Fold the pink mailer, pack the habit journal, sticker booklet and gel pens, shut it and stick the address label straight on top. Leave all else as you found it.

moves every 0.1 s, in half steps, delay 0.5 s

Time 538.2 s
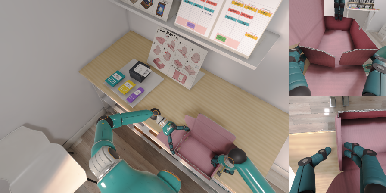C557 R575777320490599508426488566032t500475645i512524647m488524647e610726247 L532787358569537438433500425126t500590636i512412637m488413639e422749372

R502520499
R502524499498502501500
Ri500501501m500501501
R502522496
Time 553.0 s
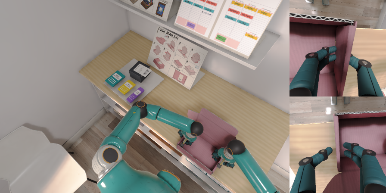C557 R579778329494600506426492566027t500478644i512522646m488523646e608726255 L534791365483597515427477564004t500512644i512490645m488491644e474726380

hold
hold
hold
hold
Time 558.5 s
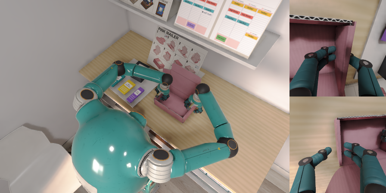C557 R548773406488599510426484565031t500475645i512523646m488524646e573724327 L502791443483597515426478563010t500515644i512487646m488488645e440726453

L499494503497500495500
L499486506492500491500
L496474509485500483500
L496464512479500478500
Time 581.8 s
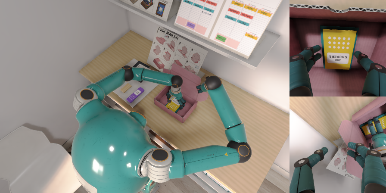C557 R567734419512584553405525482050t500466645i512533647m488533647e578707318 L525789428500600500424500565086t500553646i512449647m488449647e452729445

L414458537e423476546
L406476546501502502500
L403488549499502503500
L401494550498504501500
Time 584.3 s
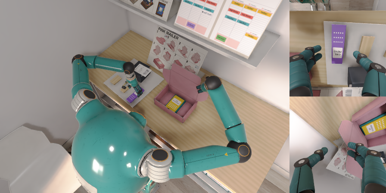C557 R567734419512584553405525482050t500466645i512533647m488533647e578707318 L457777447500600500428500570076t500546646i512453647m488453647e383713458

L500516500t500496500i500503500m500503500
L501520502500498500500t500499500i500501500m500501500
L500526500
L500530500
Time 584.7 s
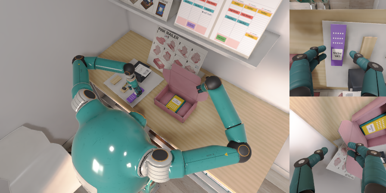C557 R567734419512584553405525482050t500466645i512533647m488533647e578707318 L456780447500600500428500570060t500540646i512462647m488462647e383715458

L500522500
hold
hold
hold
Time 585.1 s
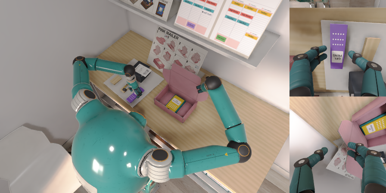C557 R567734419512584553405525482050t500466645i512533647m488533647e578707318 L457784448500600500428500569054t500536646i512464647m488465647e383717458

hold
Lt500495500i500504500m500504500
Li500505500m500505500
Lt500494500i500505500m500505500
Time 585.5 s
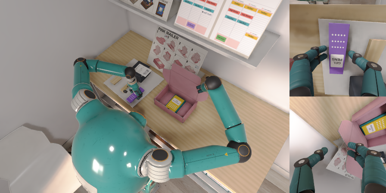C557 R567734419512584553405525482050t500466645i512533647m488533647e578707318 L456788447500600500428500569054t500536646i512464647m488465647e383719457

Lt500494500i500505500m500505500
Lt500494500i500505500m500505500
Lt500494500i500505500m500505500
Lt500499500i500501500m500501500
Lt500495498i500503499m500503499
Lt500491497i500506498m500506498
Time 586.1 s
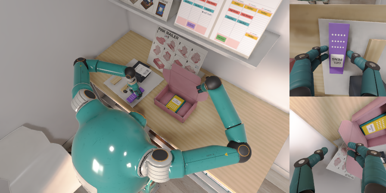C557 R567734419512584553405525482050t500466645i512533647m488533647e578707318 L456788447500600500428500569046t500532646i512468647m488469647e383719457

Lt500487496i500509498m500509498
L500494500
L500470500m500509498
L502440499t500489497
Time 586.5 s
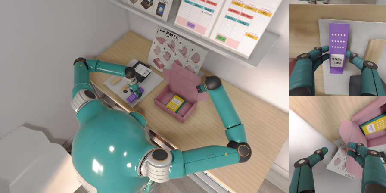C557 R567734419512584553405525482050t500466645i512533647m488533647e578707318 L456788448500600500428500569039t500528646i512471647m488471647e383719457

L514422489e514462510
L528418478e533468515
L543436471500490500500
L553462472498480501500
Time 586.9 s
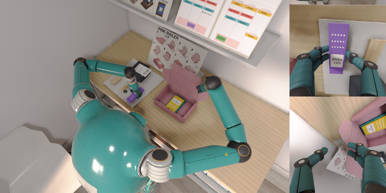C557 R567734419512584553405525482050t500466645i512533647m488533647e578707318 L456787447500600500428500569037t500526645i512472646m488472647e383719457

L562480475498472501500
L567492479500466500500
L568500484500464500500
L568502488500466500500
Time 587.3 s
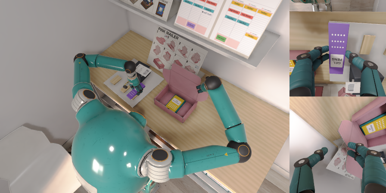C557 R567734419512584553405525482050t500466645i512533647m488533647e578707318 L461771444500600500427500568037t500526645i512472646m488472646e386712459

L571502489500466500500
L570502487500466500500
L570502487500466500500
L568502488502464499500
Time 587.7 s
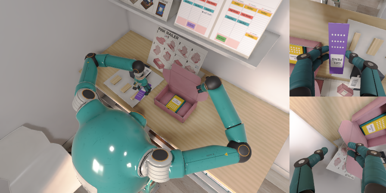C557 R567734419512584553405525482050t500466645i512533647m488533647e578707318 L474767439500600500414500551037t500526645i512472646m488472646e401715462

L568504488502464499500
L570504487499466498500
L569508486499466498500
L567512482500466500500
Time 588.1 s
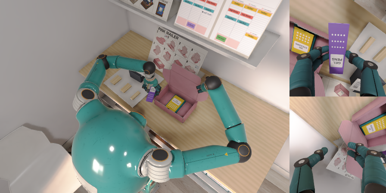C557 R567734419512584553405525482050t500466645i512533647m488533647e578707318 L489768436499600500404500527037t500526645i512472646m488472646e417719461

L566516480500466500500
L567514482502466499500
L567514482502466499500
L560514484500468500500
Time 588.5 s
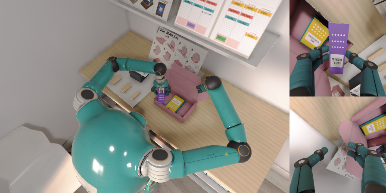C557 R567734419512584553405525482050t500466645i512533647m488533647e578707318 L504769434500600500400500501037t500526645i512472646m488472646e432721457

L539508490500480500500
hold
hold
L498500501501500497500
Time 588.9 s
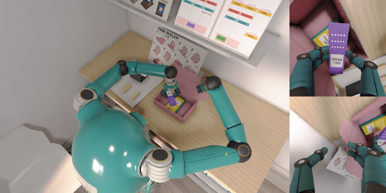C557 R567734419512584553405525482050t500466645i512533647m488533647e578707318 L519772430500600500403500475037t500526645i512472646m488472646e446723451

hold
L499500498500500500500
L499504498
L502526499
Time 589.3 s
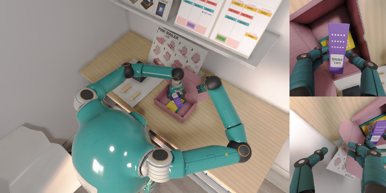C557 R567734419512584553405525482050t500466645i512533647m488533647e578707318 L525773428499600500407499463037t500526645i512472646m488472646e454723446

L504550500
L503554498
L502546499e499514494
L500534500
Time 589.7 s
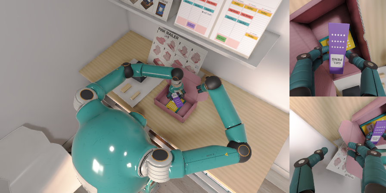C557 R567734419512584553405525482050t500466645i512533647m488533647e578707318 L525773428500600500407500463037t500526645i512472646m488472646e453724446

L500522500
L500512500
hold
hold
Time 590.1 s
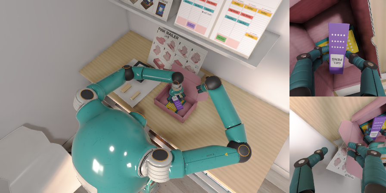C557 R567734419512584553405525482050t500466645i512533647m488533647e578707318 L526783428500600500407500463037t500526645i512472646m488472646e453728445

hold
Lt500495499i500505499m500505499
Lt500499500i500501500m500501500
Lt500501500i500498500m500498500
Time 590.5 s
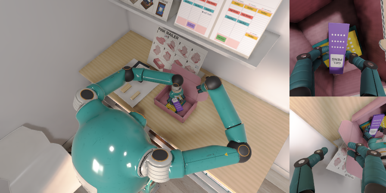C557 R567734419512584553405525482050t500466645i512533647m488533647e578707318 L526787428500600500407500463037t500526645i512472646m488472646e453729444

Lt500502500i500497500m500497500
Lt500503500i500496500m500496500
Lt500507500i500495500m500495500
Li500497500m500497500
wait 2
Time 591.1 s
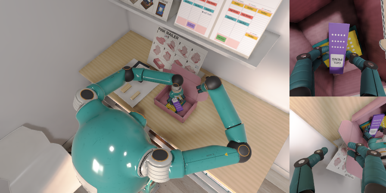C557 R567734419512584553405525482050t500466645i512533647m488533647e578707318 L526787428500600500407500463039t500528646i512471647m488471647e453729444

hold
L500482500
L500450500
L496434500503510501500
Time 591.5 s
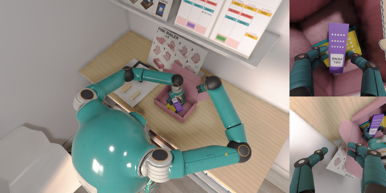C557 R567734419512584553405525482050t500466645i512533647m488533647e578707318 L526787428500600500407500463050t500533646i512467647m488466647e453729444

L488440503509524499500
L479448504514540496500
L473456505518554496500
L466460507520560497500
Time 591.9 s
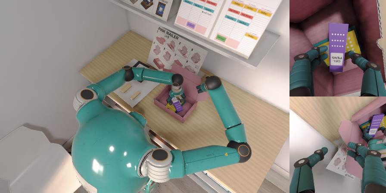C557 R567734419512584553405525482050t500466645i512533647m488533647e578707318 L526784428500600500407500463051t500535646i512466647m488466647e453729444

L464460511521560499500
L460458523522560498500
L452456537521560496500
L447456547521560496500
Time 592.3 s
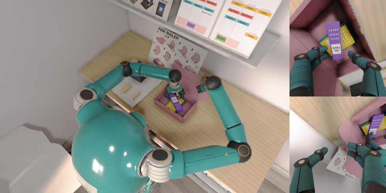C557 R567734419512584553405525482050t500466645i512533647m488533647e578707318 L523771429503600508401504485051t500535646i512466647m488466647e452722448

L445456551521560496500
L451452554520560497500e409454528
L463450558520560497500e411452520
L475448562522560498500
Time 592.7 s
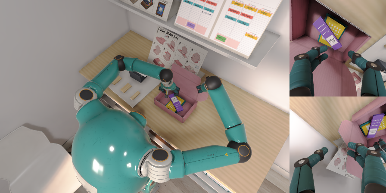C557 R568734419512584553405525482050t500466645i512533647m488533647e578707318 L515762432512597521405505531051t500535646i512466647m488466647e444715454

L481446564522560498500
L492450564521562496500
L510454562521562496500
L530460559521560496500
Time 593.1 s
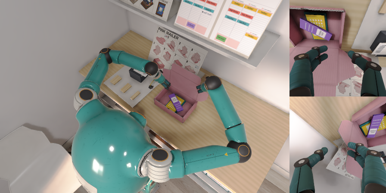C557 R567734419512584553405525482050t500466645i512533647m488533647e578707318 L504752444526593527428500569051t500535646i512466647m488466647e425707461

L550462554521560496500
L546474540518548498500
L523488518511524498500
hold
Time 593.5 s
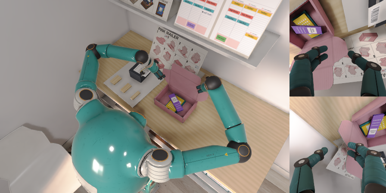C557 R567734419512584553405525482050t500466645i512533647m488533647e578707318 L502741458540588526466488593051t500535646i512466647m488466647e408699463

L500500500
hold
R499518503502500499500 L503518498
R496548509 L505548497
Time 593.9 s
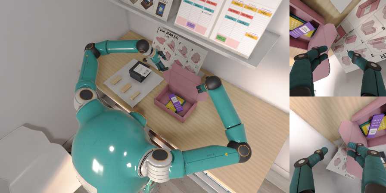C557 R568734419512584553405525482050t500466645i512533647m488533647e578707318 L511734467551584520502475597051t500535646i512466647m488466647e407697463

R494566509503502501500 L506566494
R493562507 L504564491499498498500
R491556501501502502500 L503556489499496498500
R490554499499504503500 L501554490
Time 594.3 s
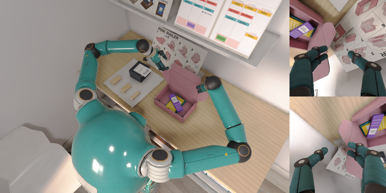C557 R567734419512584553405525482050t500466645i512533647m488533647e578707318 L511734467552583521502475597051t500535646i512466647m488466647e407697463

R489540502503512508500 L503540489492488498500
R486518504504530518500 L504518488481470493500
R483500503507542526500 L508500486474458488500
R485494502506544529500 L507496484472456489500
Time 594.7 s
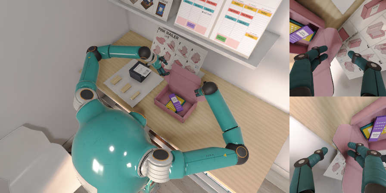C557 R566747420512583555405525483050t500466645i512533647m488533647e577713317 L512747466552583521501475597051t500535646i512466647m488466647e408703463

R485494502506544529500 L505492485472456489500e507504500
R487492501506546529500e496508509 L503490486472454489500
R486490500506546529500t500501500 L500490486472454489500
R484488501506546529500 L502490485472456489500
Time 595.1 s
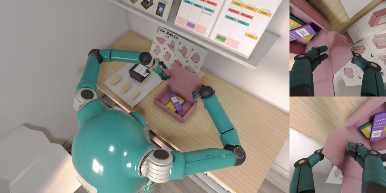C557 R563754421512583554401516499050t500466645i512533647m488533647e576719317 L513754463552583521486484598051t500535646i512466647m488466647e409708463

R481490500506546529500 L503490482471454487500
R479490501506546529500m500499500 L506490480471454487500
R475492501506538525500t500502500m500499500 L506492475478462490500t500498500
R469494503505524516500 L508492471484474493500t500498499
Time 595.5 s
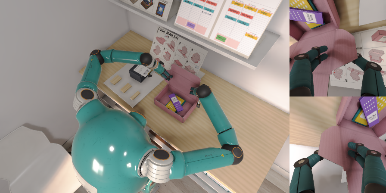C557 R560752421512583554405493532051t500465645i512533647m488534647e575722319 L514752460551583521453507588053t500536646i512466647m488466647e410710463

R463496504503508505500 L511496465494492499500
R458498505500494496500t500503500 L512498459506508501500t500497499
R458502508497482488500t500505500 L514500458512518504500t500495499
R461504510497474483500 L516502464515526505500t500493500
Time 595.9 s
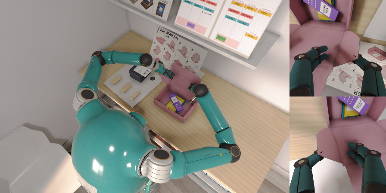C557 R556750421512583554424473560051t500465645i512533647m488533646e574724322 L514750456552583520430528565053t500536646i512466647m488466647e412713462

R475504509497478488500t500506499 L515502474512522504500
R486500504499488494500t500507499 L508500486507512503500t500492500
R502492496 L496492500t500492499
R520480483t500507499 L480480517
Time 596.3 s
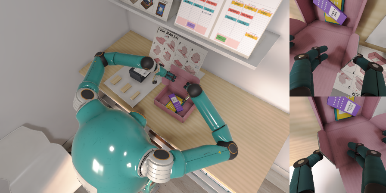C557 R549750422513583554427471562053t500463646i512533647m488532646e572726325 L516749449551583521427529562055t500539645i512466647m488466647e416714462

R531460474 L471462525
R526442470 L469444522
R516428473500502504500 L469436510
R507426481502508511500t500499500 L467440499498500504500t500501500
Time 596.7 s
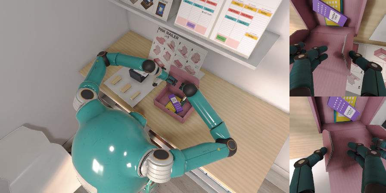C557 R545750423513583554419478554052t500464646i512533647m488532646e572725328 L517750445551583521434522572053t500537646i512466647m488466647e420713461

R497442495506520525500t500497500 L464474484491500512500t500504501
R489466512509536544500t500496500 L462526469485498521500
R486482523510544555500 L460566462481498526500
R485486526513548558500 L457578458479498527500
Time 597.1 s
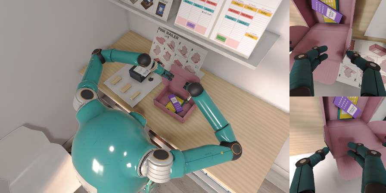C557 R550740417512583555418477553046t500470645i512533647m488532646e575720324 L511740449552583521435523572047t500531645i512466647m488466647e414708463

R483486525514548560500 L463582464479498527500t500501500e506524499
R483486525514548560500 L479590478479498527500
R484488524513548558500 L492596491477498528500
R483488525514548557500 L497600495477498528500
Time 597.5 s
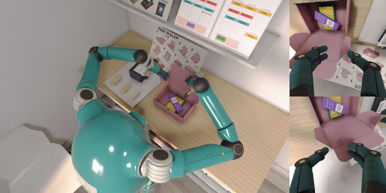C557 R549729417503582557438456565048t500467645i512533647m488532646e575717324 L503740445542590514432521570050t500534646i512466647m488466647e411704463

R483488525514550557500 L498578497485500521500
R482486523514550560500 L497538499495500510500
R486488518511538548500
R494496509505518523500
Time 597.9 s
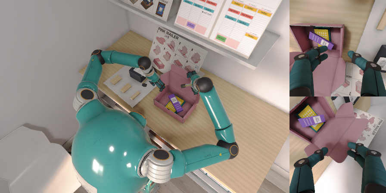C557 R545726423490574566489433573049t500466645i512533647m488533646e573724326 L496758438523597500427517566051t500535646i512466647m488466647e412710463

hold
hold
hold
L500520496t500495500i500505500m500505500
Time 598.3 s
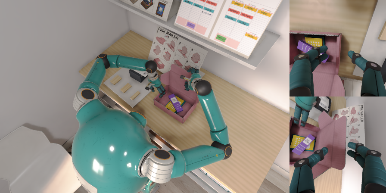C557 R541723428486562578544433560049t500466645i512533647m488533646e569734328 L496771438510599491425513564051t500535646i512466647m488466647e417718461

L499542494
L496552493t500495500i500505500m500505500
L497546495499498498500t500494500i500505500m500505500
R499500506502500499500 L498528497t500494500i500505500m500505500
R499502510503500498500 L499510498500500500500t500494500i500505500m500505500
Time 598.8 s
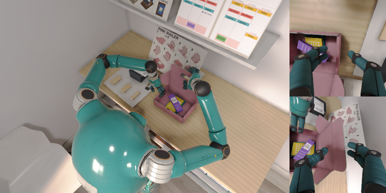C557 R541723429486560579550435558049t500466645i512533647m488532646e567736329 L496771438510599491425513564051t500535646i512466647m488466647e417718461

R498504520504500495500 Lt500494500i500505500m500505500
R498506527506500494500 Lt500494500i500505500m500505500
R498504532508500495500 Lt500494500i500505500m500505500
R498506532508500495500 Lt500494500i500505500m500505500
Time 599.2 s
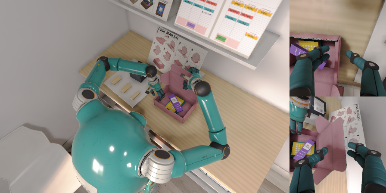C557 R541723429486560579550435558049t500466645i512533647m488532646e567736329 L495781436511599491424514564040t500529646i512472647m488472647e417723460

R498506532507498493500 Lt500494500i500505500m500505500
R497508530507500493500 Lt500494500i500505500m500505500
R494520525510502489500 Lt500494500i500505500m500505500
R487536520512504485500 Lt500494500i500505500m500505500
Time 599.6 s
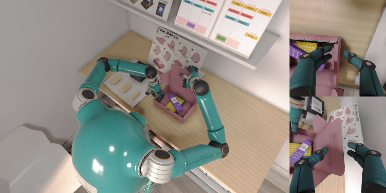C557 R540723433488558581547432556049t500466645i512533647m488533646e566737331 L495782436511599491424514564027t500522646i512478647m488478647e416723460

R482550513514508482500 Lt500494500i500505500m500505500
R482552509518508477500 Lt500500499i500501500m500502500
R489538505530506472500 Lt500494497i500505498m500504498
R499520506540502466500 Lt500488494i500509496m500509496
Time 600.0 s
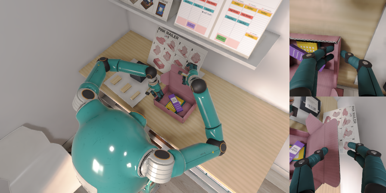C557 R540724440491554584544427552049t500466645i512533647m488533646e564738334 L495782436511599491424514564014t500514646i512483647m488483647e416723460

R505514508545500463500 Lt500484492i500512495m500512495
R510518513547500462500t500499501i500498500
R509532511542500465500 Li500512495
R504546502532500473500i500496499
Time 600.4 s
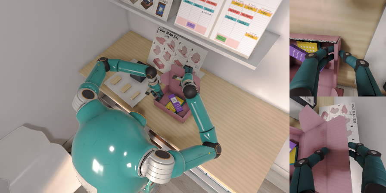C557 R537734443501545589535416542049t500466645i512533647m488533646e560747332 L495782436511599491424514564007t500511646i512486647m488486647e416723460

R490550485518500484500i500495499
R478550472t500495501i500491499
R473542465497502502500t500501500i500497499m500499500
R473540465490502506500t500506499i500496500m500496500
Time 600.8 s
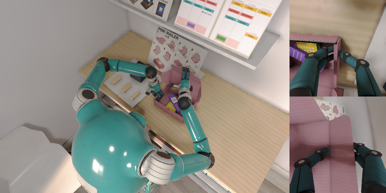C557 R538737445510513599511401512050t500467645i512536647m488533646e552760322 L495782436511599491424514564004t500509645i512487647m488487646e417723460

R477536470482500513500t500511498i500492499m500493499
R479536473473500521500t500515497i500486499m500486498
R479536473470500523500t500512497
R480534475470500523500t500490501i500496500m500494499
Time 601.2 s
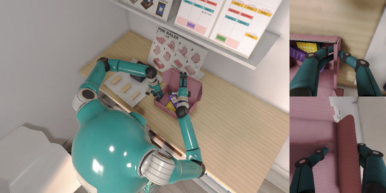C557 R535744442510497599498400497054t500466646i512538647m488535647e542771314 L495782436511599491424514564004t500509645i512487647m488488646e417724460

R489528486479500515500m500493499
Rm500488499
Rt500495501i500501500m500483499
R503512501m500480498
